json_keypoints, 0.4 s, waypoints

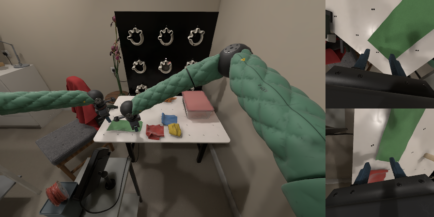R 700 210 79, 34 5 -94, 82 48 32, 53. L 779 419 78, 23 -3 -97, -86 -47 -19, 53. Base. Head 2 36. Camera 151 9 640, 80 3 -60, 4 -100 0
{"right": {"points": [659.5, 203.6, 192.4, 669.9, 192.4, 67.9, 729.6, 227.2, 91.1]}, "left": {"points": [750.7, 422.1, 194.3, 747.2, 401.5, 70.6, 810.1, 435.8, 84.6]}, "base": [0.0, 0.0, 0.000], "head": [0.035, 0.630]}

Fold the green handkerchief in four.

{"right": {"points": [658.9, 215.2, 193.1, 677.2, 189.7, 71.2, 723.2, 247.2, 89.7]}, "left": {"points": [797.9, 410.0, 198.0, 790.1, 383.0, 75.3, 839.8, 440.0, 83.2]}, "head": [0.034, 0.628]}
